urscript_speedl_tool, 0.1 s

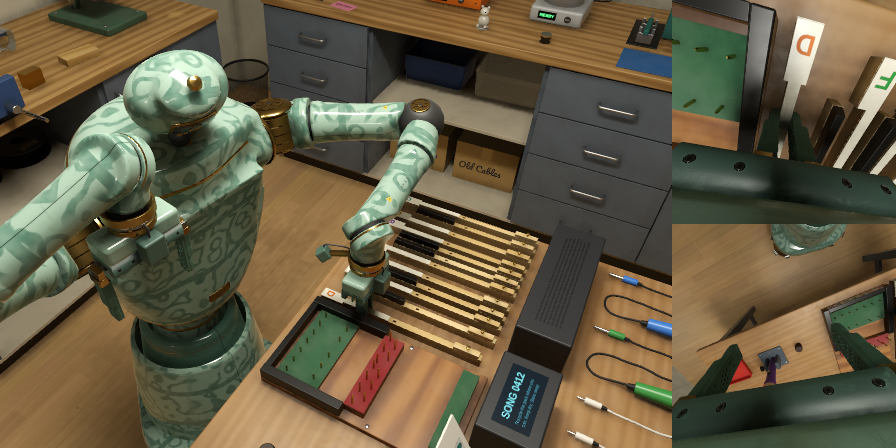R -265 602 552, 0 100 0, 64 0 77, 110. L 53 885 748, 0 100 -1, 49 1 87, 12. Base. Camera 1707, 0 66 75, 100 1 0

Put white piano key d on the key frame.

speedl(in_tool([0.000, 0.000, 0.000, 0.00, 0.00, 0.00]), a=5) # right
rq_move(0) # right
speedl(in_tool([0.001, 0.002, -0.110, 0.00, 0.00, 0.00]), a=5) # left
rq_move(255) # left
set_base([0.000, 0.000, 0.00])
